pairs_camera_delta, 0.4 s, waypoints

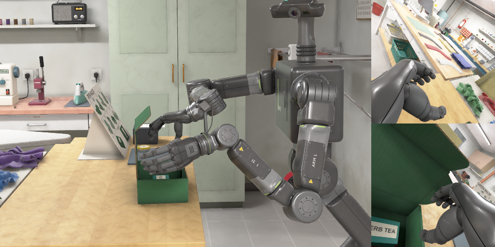R -79 63 2000, -36 88 29, -90 -41 13, 62, tips 15 8 125, 21 86 126, 4 86 125, -13 87 121, -27 88 109. L -102 88 1645, -93 22 30, 26 -18 95, 62, tips 15 -9 124, 21 -85 125, 4 -86 125, -13 -86 122, -27 -88 110. Base. Camera 581, -1 -98 -19

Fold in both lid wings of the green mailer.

R: position x=-10 y=-33 z=+31 rotation rx=-18.9 ry=+9.9 rz=+16.5 grip=+1 thumb thumb_x=+0 thumb_y=+0 thumb_z=+0 index index_x=+1 index_y=+0 index_z=+0 middle middle_x=+1 middle_y=+0 middle_z=+0 little little_x=+0 little_y=+1 little_z=+0 | L: position x=+0 y=+0 z=+0 rotation rx=-0.1 ry=+0.0 rz=+0.0 grip=+1 index index_x=+0 index_y=+0 index_z=+0 middle middle_x=+0 middle_y=+1 middle_z=+0 ring ring_x=+0 ring_y=+0 ring_z=+0 little little_x=+0 little_y=+1 little_z=+0 | base forward=+0 left=+0 turn_left=+0.0
